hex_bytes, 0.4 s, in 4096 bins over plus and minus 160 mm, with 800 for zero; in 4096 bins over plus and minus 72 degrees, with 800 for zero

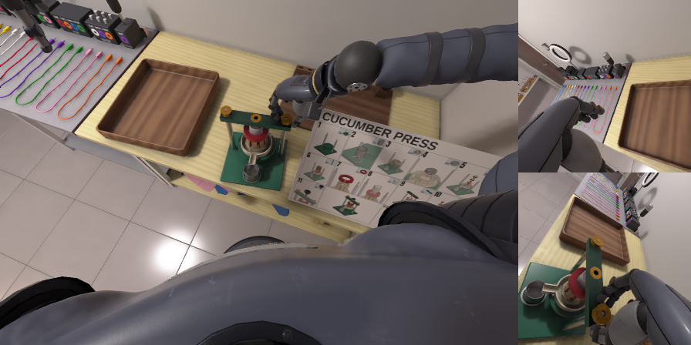R 70 445 349, 1 100 0, -80 1 60, 32, tips 15 23 124, 23 70 125, 6 70 124, -10 42 59, -22 41 53. L -368 226 375, 0 100 1, 46 1 -89, 96, tips 15 12 123, 21 -106 124, 4 -106 125, -13 -107 122, -28 -104 102. Base. Head -12 66. Camera 657, 0 91 41, 100 0 0

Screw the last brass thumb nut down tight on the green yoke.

8077FB8088067F94D1A9780080080080080080080180F80E8027F98378027F6838800800800800800800000800800800800800800800800800800800800800800800800800800800800
